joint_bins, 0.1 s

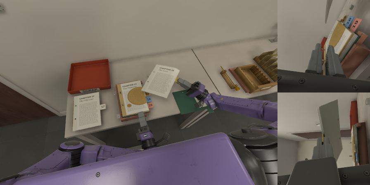R joints 23 81 106 96 64 -79 -48, 447 -318 128, 63 74 24, 15 19 -97, 2. L joints 28 5 72 101 -119 141 -39, 312 -71 97, 100 2 0, 1 -23 -97, 13. Torso joints 735. Base. Head -12 60. Camera 115 -14 684, 48 -10 -87, -21 -98 0

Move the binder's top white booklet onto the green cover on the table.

121 135 123 136 147 121 115 0 129 127 126 125 130 128 131 36 128 128 128 128 128 128
